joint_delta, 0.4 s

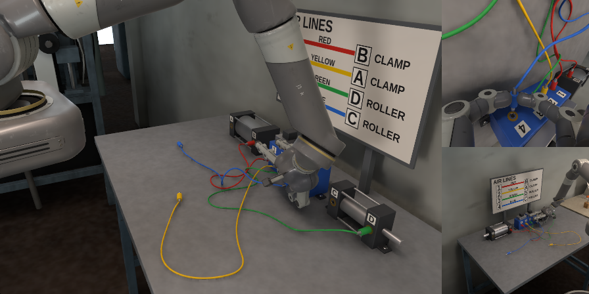R joints 28 66 0 89 -98 -54 32, 661 -107 42, 35 58 -74, 10 76 64, 6, tips 0 -18 158, 30 129 152, 0 12 160, -30 119 162. Torso joints 930. Base. Camera 0 -684 560, 54 72 -43, 80 -60 0

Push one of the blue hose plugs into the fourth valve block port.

R484510485459467467573494t500512493i500500500m500481488r500500500 B500500500
